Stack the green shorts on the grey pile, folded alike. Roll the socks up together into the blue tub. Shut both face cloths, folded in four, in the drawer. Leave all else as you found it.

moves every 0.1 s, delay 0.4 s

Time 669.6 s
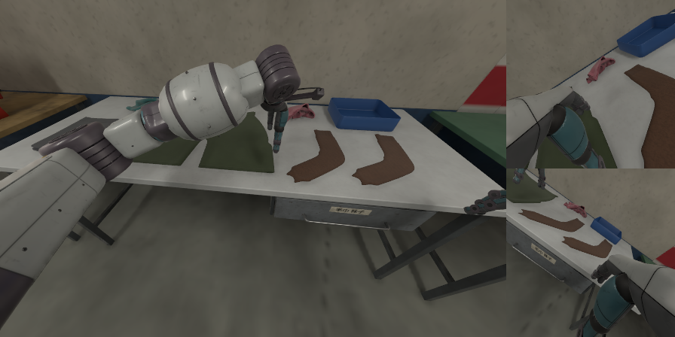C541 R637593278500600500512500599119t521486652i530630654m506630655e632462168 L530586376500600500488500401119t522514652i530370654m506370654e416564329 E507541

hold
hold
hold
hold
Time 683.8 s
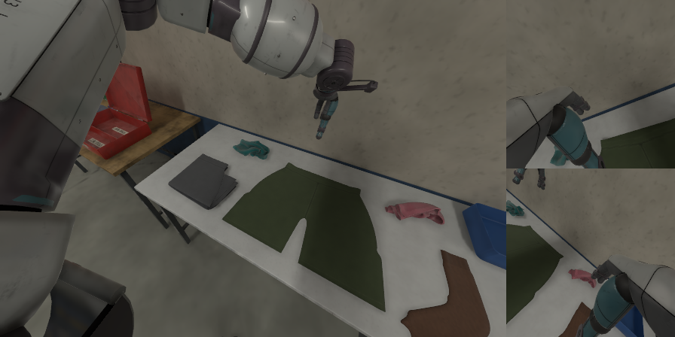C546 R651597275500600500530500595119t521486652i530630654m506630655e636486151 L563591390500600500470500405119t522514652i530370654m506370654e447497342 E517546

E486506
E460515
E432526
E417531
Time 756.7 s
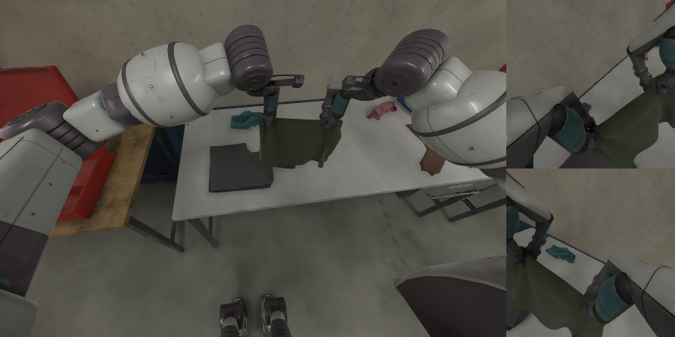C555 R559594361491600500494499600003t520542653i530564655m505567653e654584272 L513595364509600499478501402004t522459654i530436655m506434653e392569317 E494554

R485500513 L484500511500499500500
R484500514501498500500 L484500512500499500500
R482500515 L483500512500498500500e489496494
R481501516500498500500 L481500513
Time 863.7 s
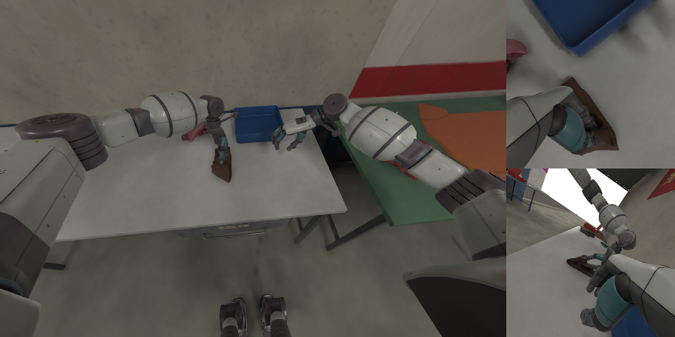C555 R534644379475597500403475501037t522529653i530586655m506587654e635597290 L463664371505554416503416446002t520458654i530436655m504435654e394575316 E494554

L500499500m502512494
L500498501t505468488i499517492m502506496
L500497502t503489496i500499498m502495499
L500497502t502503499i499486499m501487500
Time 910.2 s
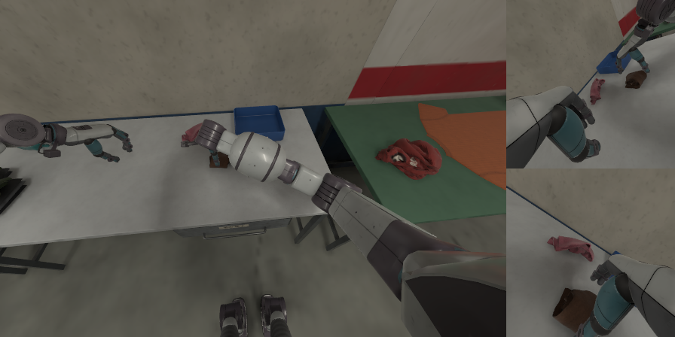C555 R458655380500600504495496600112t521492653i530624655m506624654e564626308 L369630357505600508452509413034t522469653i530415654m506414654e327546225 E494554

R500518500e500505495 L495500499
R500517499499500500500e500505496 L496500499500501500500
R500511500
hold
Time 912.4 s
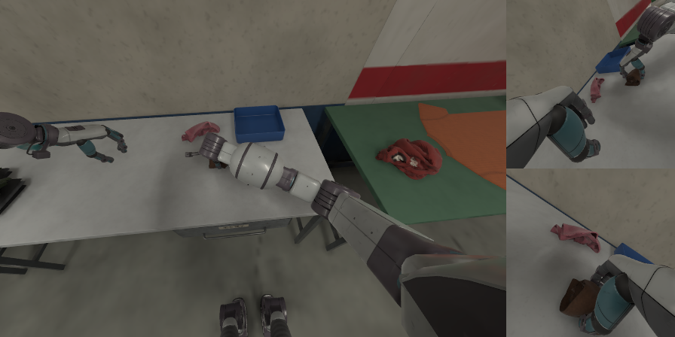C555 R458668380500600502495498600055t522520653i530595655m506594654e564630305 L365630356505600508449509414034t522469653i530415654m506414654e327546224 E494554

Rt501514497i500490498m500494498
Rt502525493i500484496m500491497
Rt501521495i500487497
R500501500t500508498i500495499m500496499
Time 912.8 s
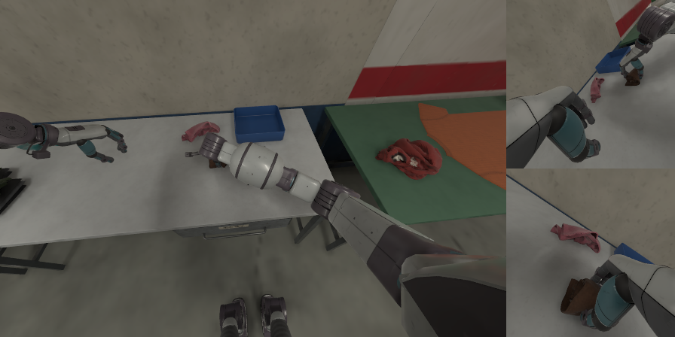C555 R458668380500600502495498600039t522528654i530588655m506587655e564630305 L365630356505600508449509414034t522469653i530415654m506414654e327546224 E494554

Rt500500501i500499501m500498501
Rt500498501i500500501m500499501
Rt500497501
R500501499m500498500
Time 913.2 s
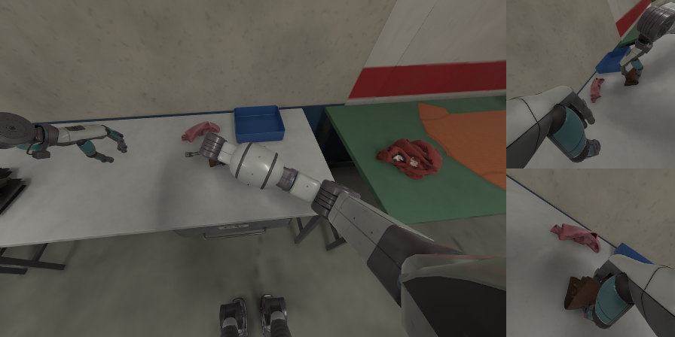C555 R458668380500600502495498600016t522543650i530577652m506581653e564630305 L365630356505600508449509414034t522469653i530415654m506414654e327546224 E494554

Rt500499501i499500500
Rt500499500i500501500
Rt500499500
hold
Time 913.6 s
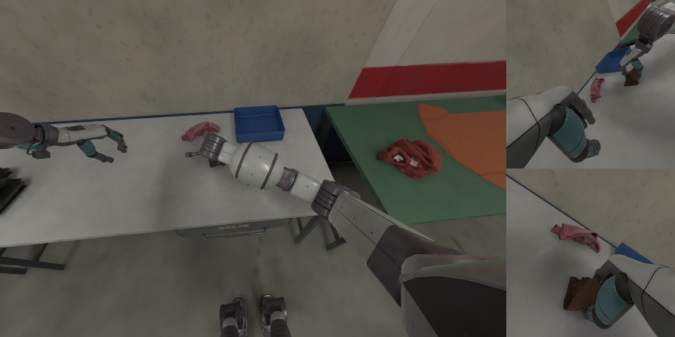C555 R458669380500600502495498600022t522538652i530579654m506581654e564630305 L365630356505600508449509414034t522469653i530415654m506414654e327546224 E494554

hold
hold
hold
Rt500500501
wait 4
Rm500499500
hold
hold
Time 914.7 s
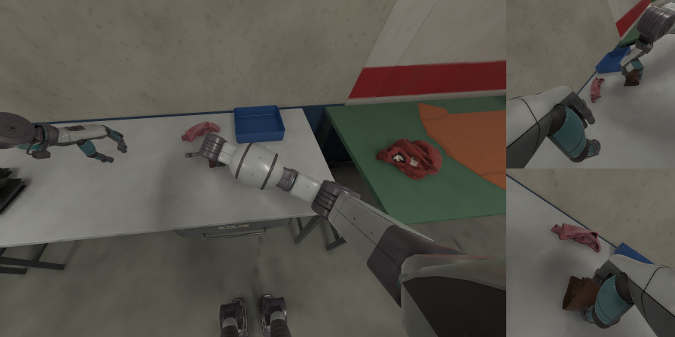C555 R458669380500600502495498600026t522534654i530580654m506580654e564630304 L365630356505600508449509414034t522469653i530415654m506414654e327546224 E494554

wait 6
R500496500
R500492500
R500487501
R501485501
R501482500
R501481500
R501481500e501493506
R500484501e501493506
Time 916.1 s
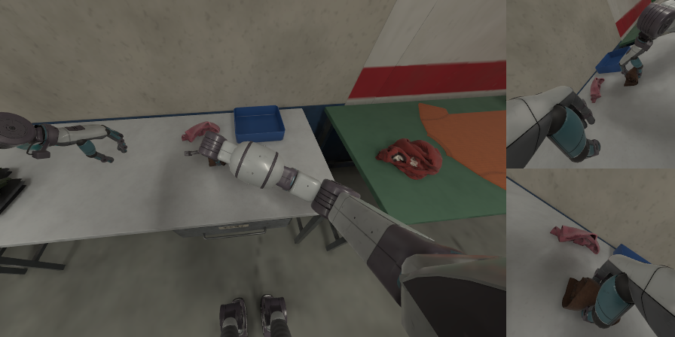C555 R458666380500600503495497600026t522534654i530580654m506580654e564629305 L365630356505600508449509414034t522469653i530415654m506414654e327546224 E494554

R500487501e500495505
R500490500e500497503
R500494500
hold
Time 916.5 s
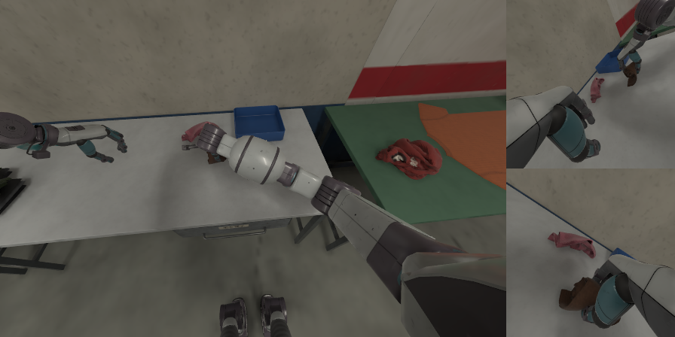C555 R458658380500600503495497600026t522534654i530580654m506580654e564627307 L365630356505600508449509414034t522469653i530415654m506414654e327546224 E494554

hold
hold
hold
hold
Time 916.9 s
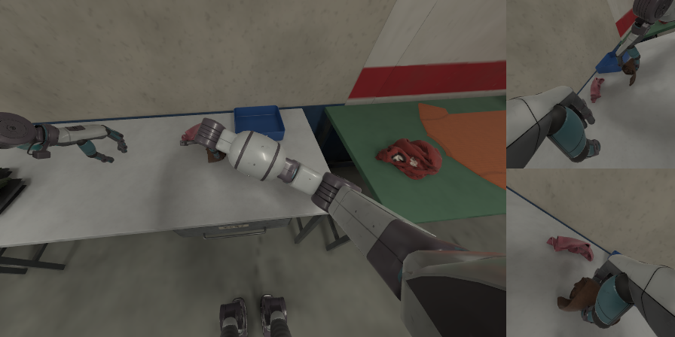C555 R458653380500600503495497600026t522534654i530580654m506580654e564626309 L365630356505600508449509414034t522469653i530415654m506414654e327546224 E494554

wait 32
R501499500
R502494500
R503489501501500500500i500501500m500501500
R504486502
R505486502m500501500
R505485502500499500500t499501500
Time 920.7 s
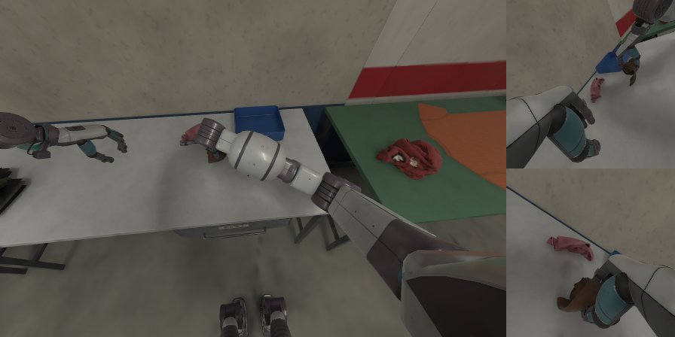C555 R458653380500600502495498600026t522534654i530580654m506580654e564626309 L365630356505600508449509414034t522469653i530415654m506414654e327546224 E494554

R505485503
R506484503501499500500
R506484503t500501499m501500500e506492506
R506485504
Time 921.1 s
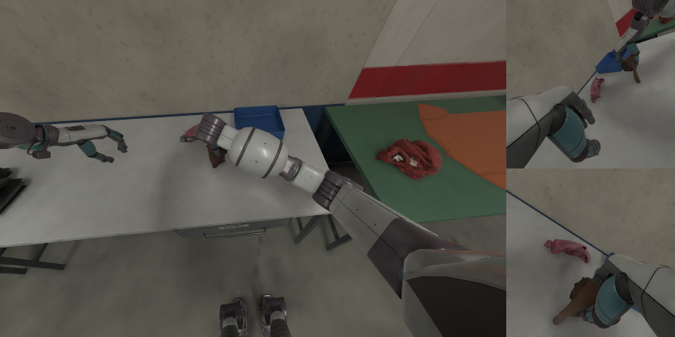C555 R460649381500600503496497600027t522534654i530581654m505581655e565624310 L365630356505600508449509414034t522469653i530415654m506414654e327546224 E494554

R507485506500499500500
R508487506m500499500
R509488507501499500500t500501500
R510490508501499500500t500502499
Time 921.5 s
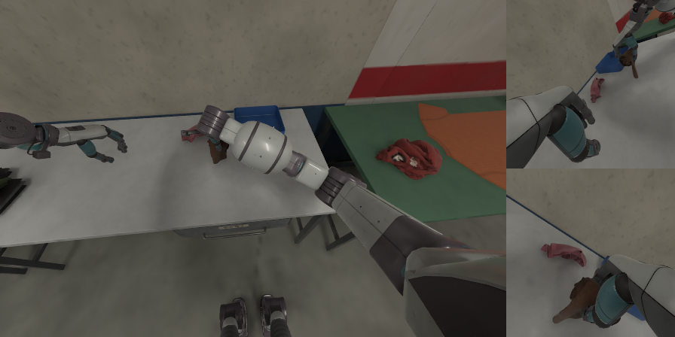C555 R462642382500600505494495600027t521534654i530581654m506582655e567622312 L365630356505600508449509414034t522469653i530415654m506414654e327546224 E494554

R511492509501499500500t500506499i500498500m500498499
R512493511501498500500t501508499i500496500m500497499
R514494514i500496499
R516494518500499501500m500497499
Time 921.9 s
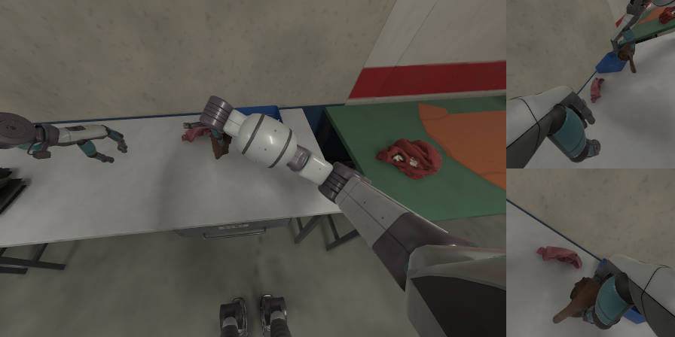C555 R466636384500600505493495600027t521534653i530581654m506582655e570619314 L365630356505600508449509414034t522469653i530415654m506414654e327546224 E494554

R516494520500498501500t500502500
R518494523501498500500t500501500i500500501m500498500e514489505
R518495525501498500500t499500500e514489506
R518495527501498500500e511490505
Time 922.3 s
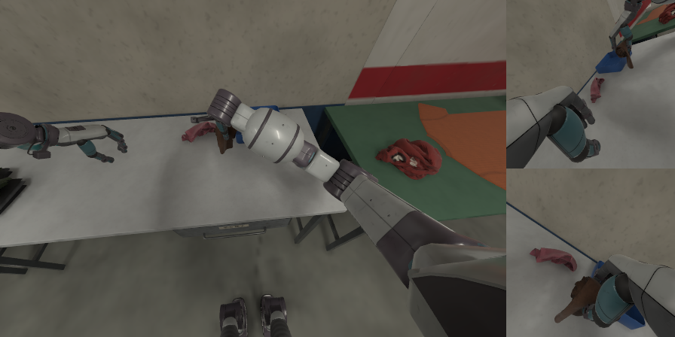C555 R471633389500600506491494599020t522539652i530579654m506580654e574617315 L365630356505600508449509414034t522469653i530415654m506414654e327546224 E494554

R519496529501498500500e510491504
R519495530
R518499528501498501500t500501500
R517499528
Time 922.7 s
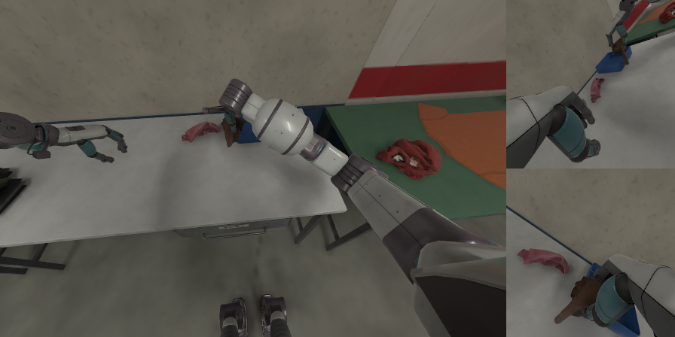C555 R478630399499600507488493599021t522538653i530579655m506580654e579613316 L365630356505600508449509414034t522469653i530415654m506414654e327546224 E494554

R516498529501499500500t500501500
R515500529501499500500
R514502530
R514503531e499490507
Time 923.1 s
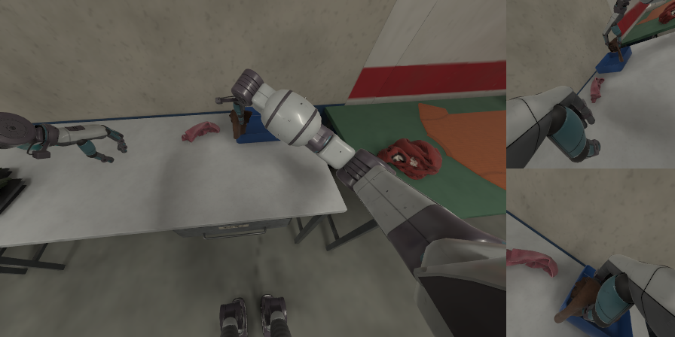C555 R486629411499600508485492599021t522538653i530579655m506579655e582609318 L365630356505600508449509414034t522469653i530415654m506414654e327546224 E494554

R514502532
R514504531
R512505529
R510505527
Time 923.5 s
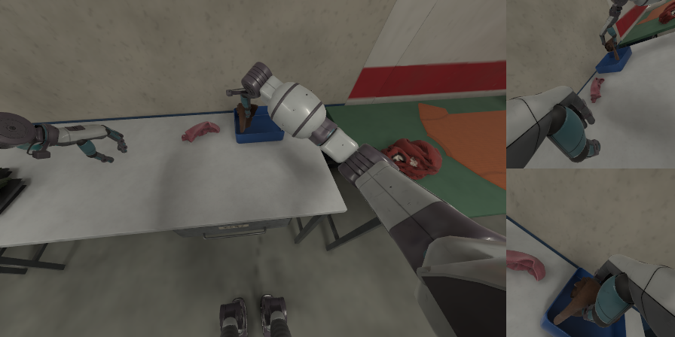C555 R493629424498600508484492598022t522537653i530579655m506579655e583606320 L365630356505600508449509414034t522469653i530415654m506414654e327546224 E494554

R509505524
R507506520
R506506517
R505507513
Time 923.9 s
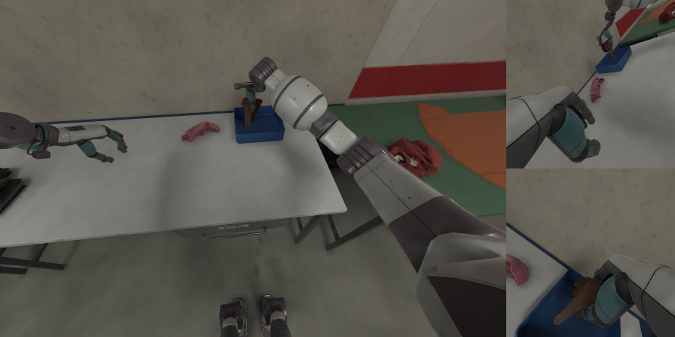C555 R499630437498600508484492598022t522537653i530579655m506579655e580602324 L365630356505600508449509414034t522469653i530415654m506414654e327546224 E494554

R503506510t499501500
R502507508
R501509506500500500500
R501511505
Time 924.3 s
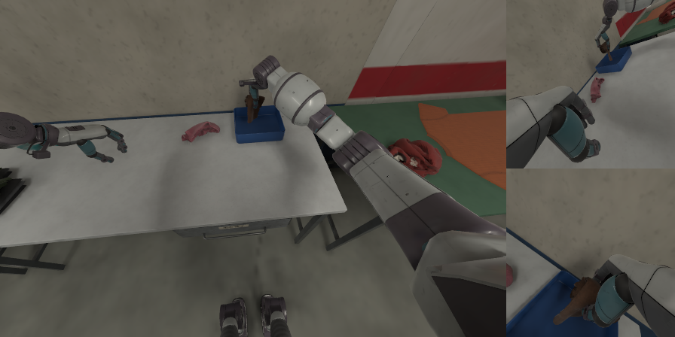C555 R502632446498600508484492598022t522537653i530579655m506579655e577599326 L365630356505600508449509414034t522469653i530415654m506414654e327546224 E494554

R501513504499500500500
R501515504
R501516503e496500502
R500516502499500499500
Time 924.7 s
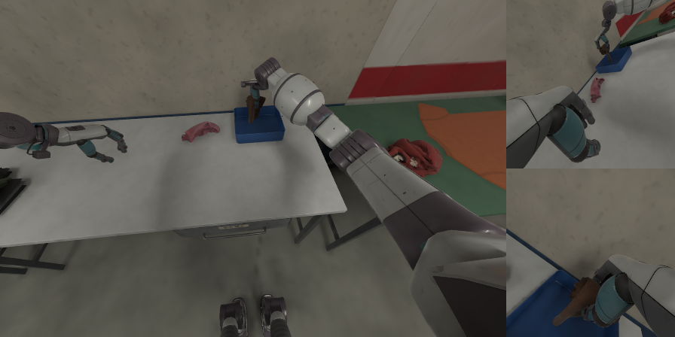C555 R503636450498600508484492598022t522536654i530579655m506579655e575599327 L365630356505600508449509414034t522469653i530415654m506414654e327546224 E494554

R501514502
R500515501
R501514501
R500508500500500500500
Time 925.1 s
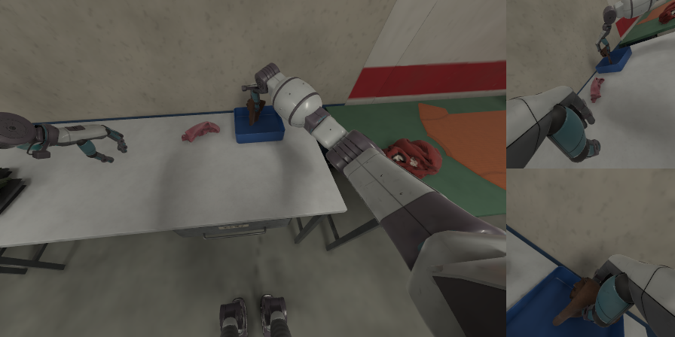C555 R504643452498600507484493598022t522536654i530579655m506579654e573599327 L365630356505600508449509414034t522469653i530415654m506414654e327546224 E494554

hold
R500500500
hold
hold
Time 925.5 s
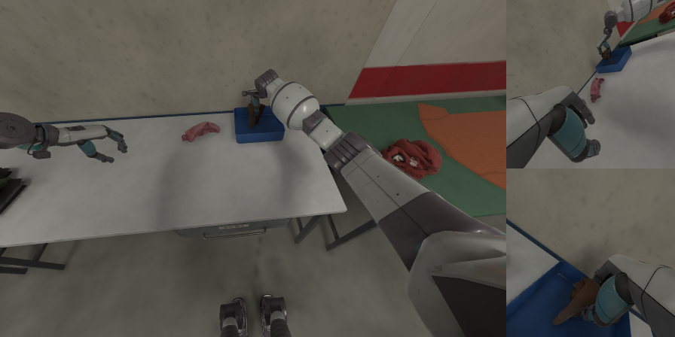C555 R504649453499600506484494598022t522536654i530579655m506579654e571601327 L365630356505600508449509414034t522469653i530415654m506414654e327546224 E494554

R500501502501500500500
R499502504503500501500
R499503505505500501500
R499504505506500501500
R499504505507500501500
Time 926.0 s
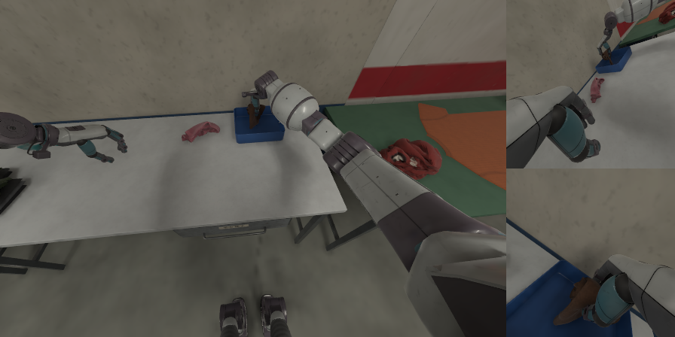C555 R504649453499600506484494598022t522536654i530579655m506579654e570601327 L365630356505600508449509414034t522469653i530415654m506414654e327546224 E494554

R500505504508500501500
R500506502507500501500
R500507499506500501500
R500507495
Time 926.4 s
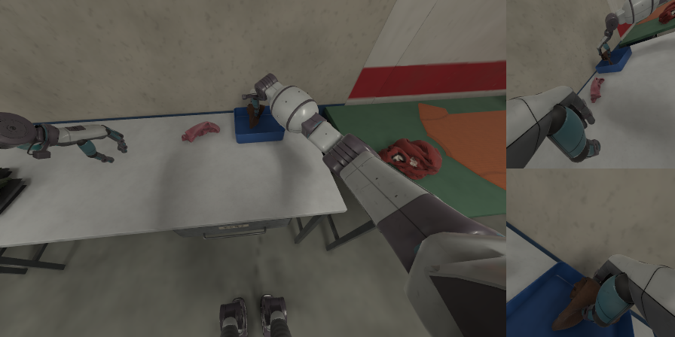C555 R503651455498599512484488598022t522536654i530579655m506579654e571602326 L365630356505600508449509414034t522469653i530415654m506414654e327546224 E494554

R502510490
R502509486
R503509485499500500500
R503509486497500500500
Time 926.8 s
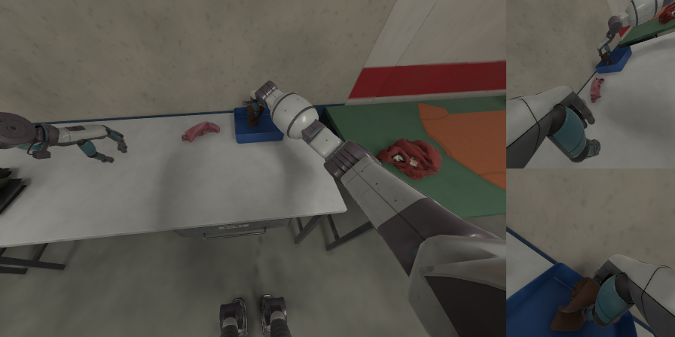C555 R503653456497598522484478596022t522536654i530579655m506579654e572606323 L365630356505600508449509414034t522469653i530415654m506414654e327546224 E494554

R502508488495500499500
R501506490493500499500e503496502
R501507491493500499500e502495503
R501505492494500499500
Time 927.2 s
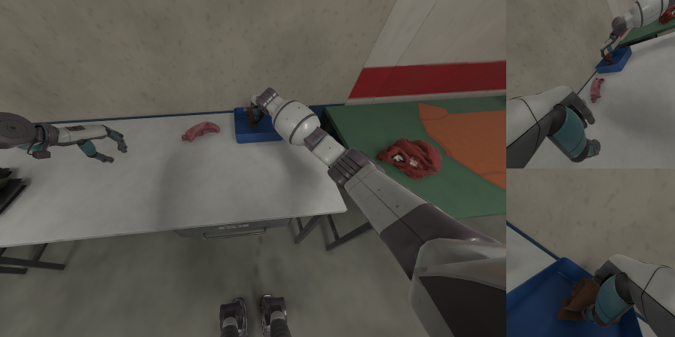C555 R504657451497597522484477596022t522536654i530579655m506579654e576611319 L365630356505600508449509414034t522469653i530415654m506414654e327546224 E494554

R501504493495500499500
R501503494496500499500
R501503495496500499500
R501502496
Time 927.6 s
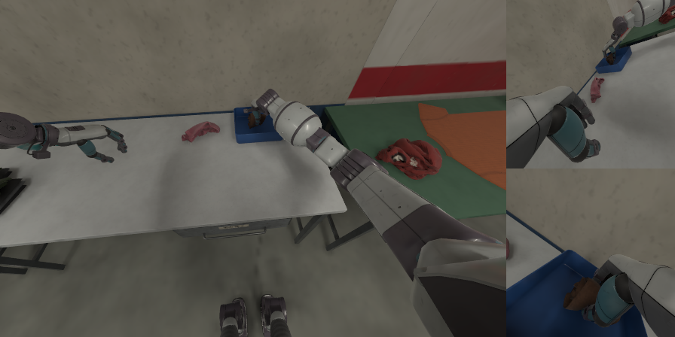C555 R505660446498599514484486598022t522536654i530579655m506579654e578610319 L365630356505600508449509414034t522469653i530415654m506414654e327546224 E494554

R501500498499500500500
hold
R500500500
hold
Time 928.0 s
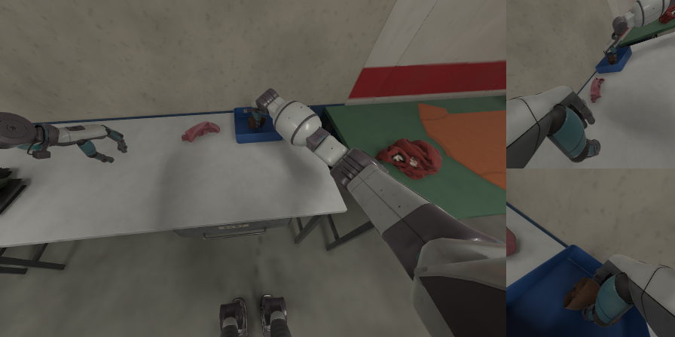C555 R505662443499600508484492598022t522536654i530579655m506579654e577610319 L365630356505600508449509414034t522469653i530415654m506414654e327546224 E494554

R499501501498500500500
R499502501496500499500
R499503502494500499500
R500505502493499499500
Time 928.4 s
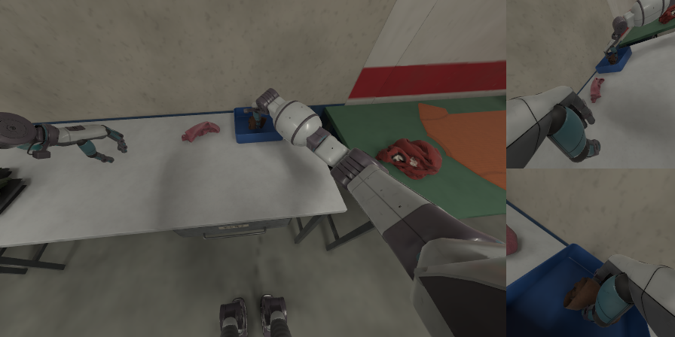C555 R505662442499600507484493598022t522536654i530579655m506579654e578610319 L365630356505600508449509414034t522469653i530415654m506414654e327546224 E494554

R500505503492500499500
R500505503491500498500
R499505502492500498500
R500503501494500499500
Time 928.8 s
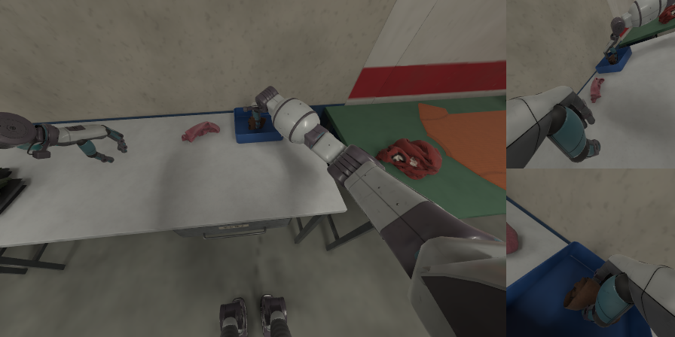C555 R505663443500600500484500599022t522536654i530579655m506579654e575608321 L365630356505600508449509414034t522469653i530415654m506414654e327546224 E494554

R499502500496500500500
hold
hold
hold
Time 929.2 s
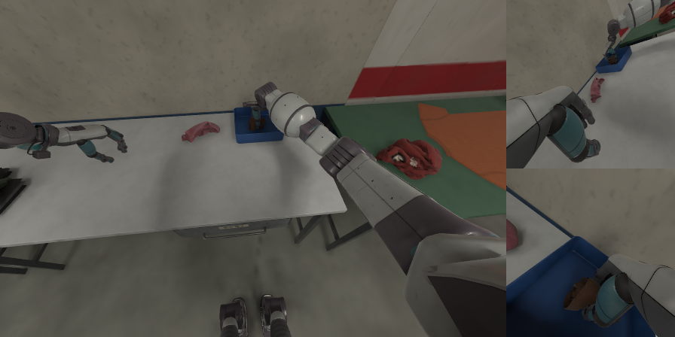C555 R505666443502599488484512598022t521536654i530579655m506579654e568604325 L365630356505600508449509414034t522469653i530415654m506414654e327546224 E494554

hold
R500499501501500500500t500498500i500504500m500503500
R500499501502500500500t500484501i500517501m499516501
R500499500503500500500t500471500i500530500m500527501
R501499500t500471499i500528499m500529499
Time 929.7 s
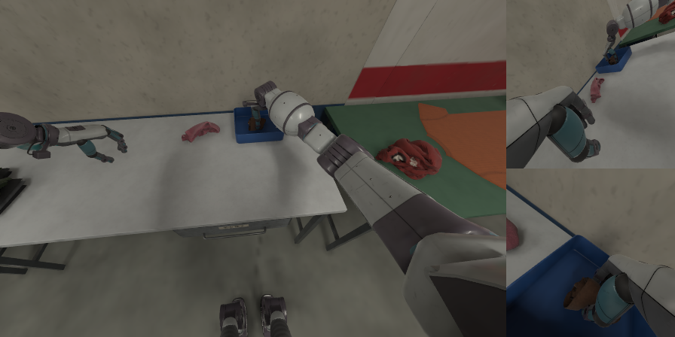C555 R505666443502599486483514598022t521536654i530579655m506579654e566603326 L365630356505600508449509414034t522469653i530415654m506414654e327546224 E494554

R501499501502500500500
R500499501503500500500m500508499
Ri500502500m500502500
hold
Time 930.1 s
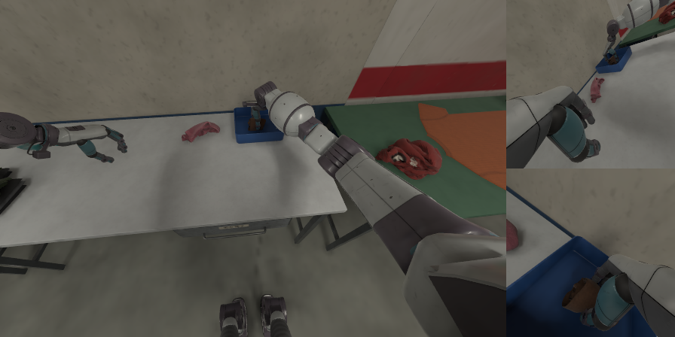C555 R505666443502599488484512598053t521522655i530596656m506595656e567604325 L365630356505600508449509414034t522469653i530415654m506414654e327546224 E494554

hold
hold
hold
hold
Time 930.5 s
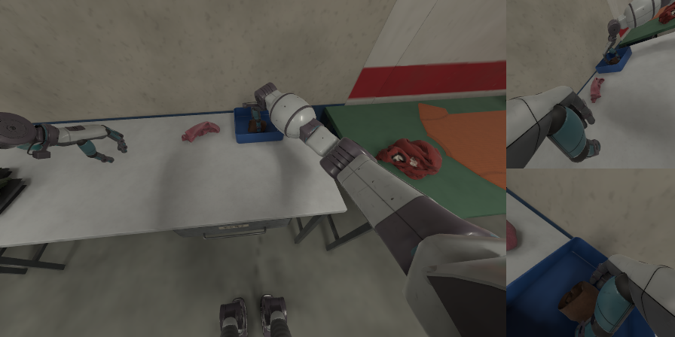C555 R505665444502600492484509598089t521503653i530613654m506613654e569605325 L365630356505600508449509414034t522469653i530415654m506414654e327546224 E494554

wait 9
R500494500
R500489500501500500500
R500484500
R501484500501500501500
R501480500502500501500
R502479500e511494502
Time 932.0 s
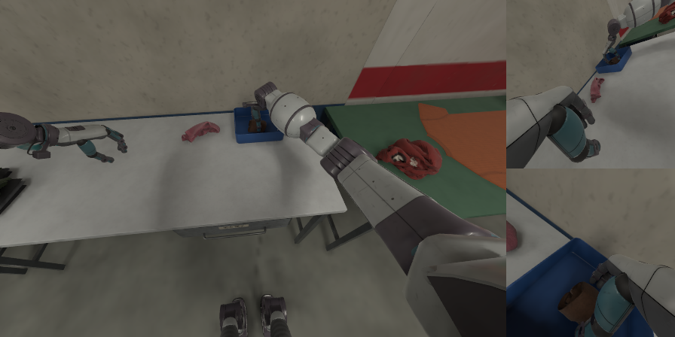C555 R505664444502600492484508598090t521503653i530613654m506613654e569604325 L365630356505600508449509414034t522469653i530415654m506414654e327546224 E494554

R501477500502500501500e511493502 Le500497501
R502477500503499501500
R505477497503498501500
R509480494503497501500
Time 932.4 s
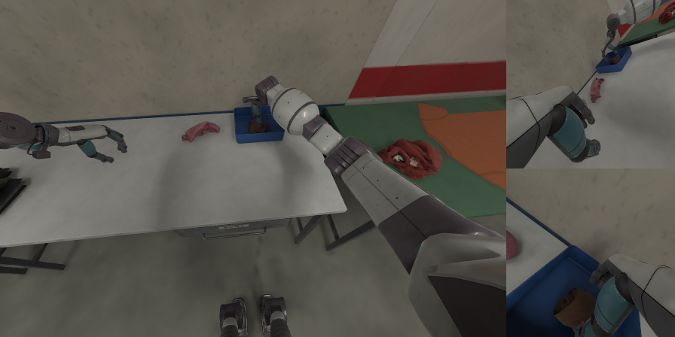C555 R505656444501600495483506598090t521503653i530613654m506613654e572603325 L365630356505600508449509414034t522469653i530415654m506414654e327546224 E494554

R512481492503496501500
R515483491503496501500
R515487490502497501500
R514490490501498501500
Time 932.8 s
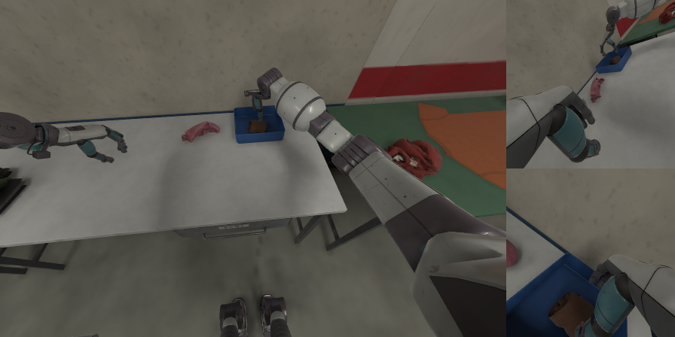C555 R507647443500600498482502598090t521503653i530613654m506613654e577601325 L365630356505600508449509414034t522469653i530415654m506414654e327545224 E494554

R512491492501498500500
R509494493501498500500
R505497496
hold
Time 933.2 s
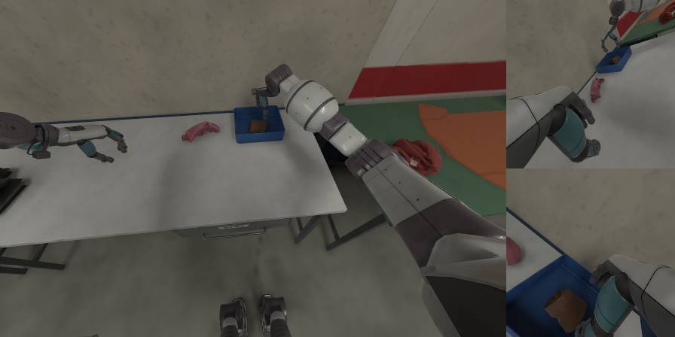C555 R513639439499600503477497597090t521503653i530613654m506613654e587602321 L365630356505600508449509414034t522469653i530415654m506414654e327545224 E494554

hold
R500500500
hold
B500502500
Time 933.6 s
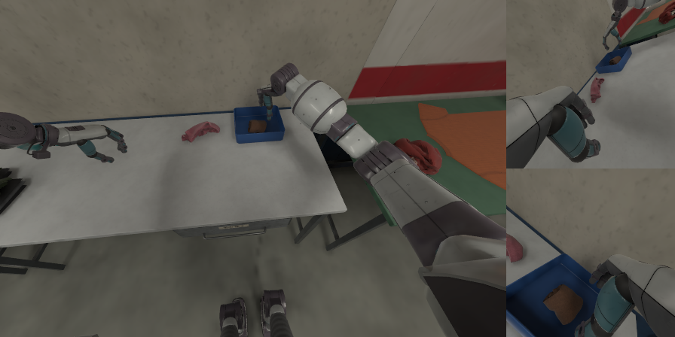C555 R516637437499600505475495597090t521503653i530613654m506613654e593602319 L365630356505600508449509414034t522469653i530415654m506414654e327545224 E494554

B501507500
B502512500
B503517501
B504522501
B504526501
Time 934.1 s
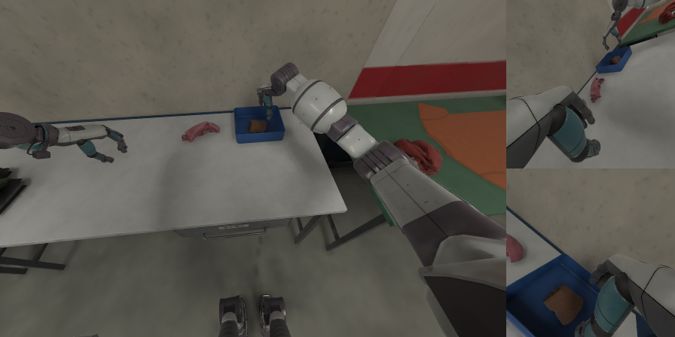C555 R516637437499600504475495597090t521503653i530613654m506613654e592602319 L365630356505600508449509414034t522469653i530415654m506414654e327545224 E494554

B504529501
B505531501
B506534501
B506536501
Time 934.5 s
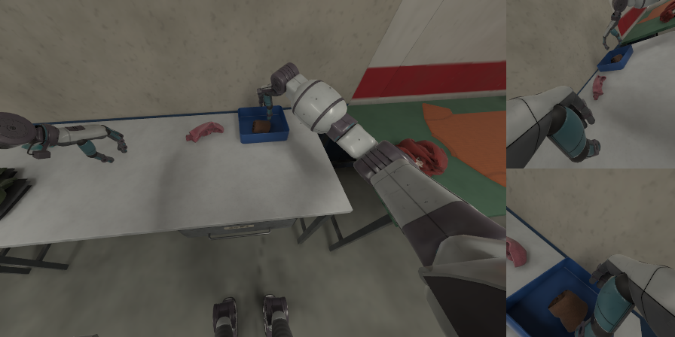C555 R516637437499600504475495597090t521503653i530613654m506613654e592602319 L365630356505600508449509414034t522469653i530415654m506414654e327545224 E494554

B506537501
B506537501
B505537501
B505537501
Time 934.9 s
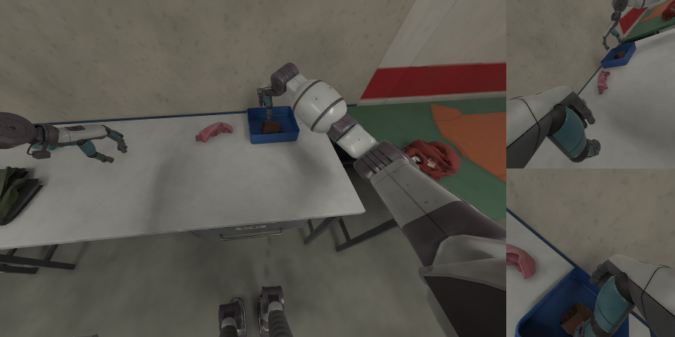C555 R516637437499600504475495597090t521503653i530613654m506613654e592602319 L365629356505600508449509414034t522469653i530415654m506414654e327545224 E494554

B506535501
B506533501
B505530501
B504526501
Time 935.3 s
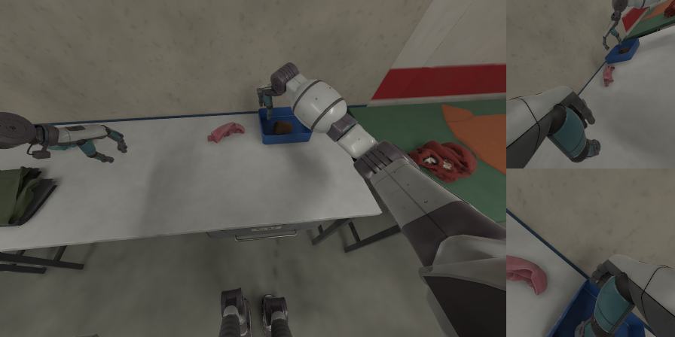C555 R516637437499600504475496597090t521503653i530613654m506613654e593602319 L365630356505600508449509414034t522469653i530415654m506414654e327545224 E494554

B503522501
B503518501
B502514500
B501509500
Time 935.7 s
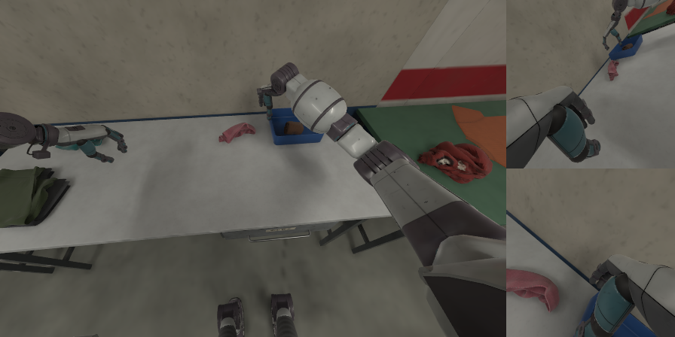C555 R516637437499600504475496597090t521503653i530613654m506613654e593602319 L365630356505600508449509414034t522469653i530415654m506414654e328545224 E494554

B501504500
hold
R502500500
hold
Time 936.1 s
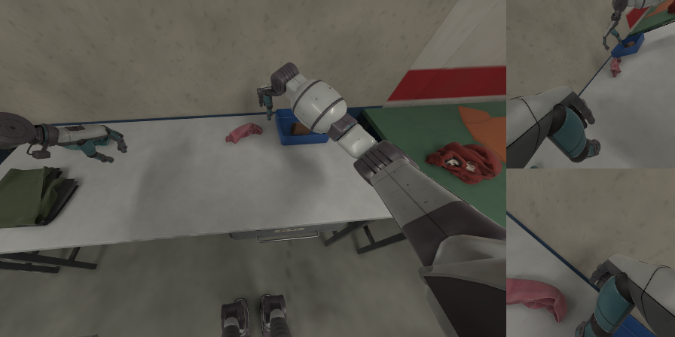C555 R516637437499600504475495597090t521503653i530613654m506613654e593602319 L365630356505600508449509414034t522469653i530415654m506414654e328545224 E494554

hold
hold
L507502504500501500500
L515504509
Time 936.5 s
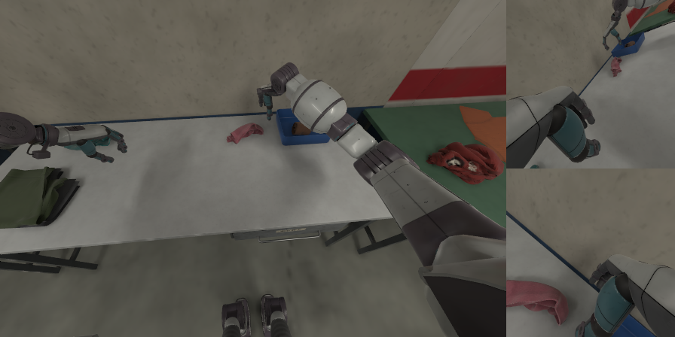C555 R516637437499600504475495597090t521503653i530613654m506613654e593602319 L365630356505600508449509414034t522469653i530415654m506414654e327545224 E494554

L519505512500502500500
L520505513500502500500
L522505514501502500500
L524506514501503500500
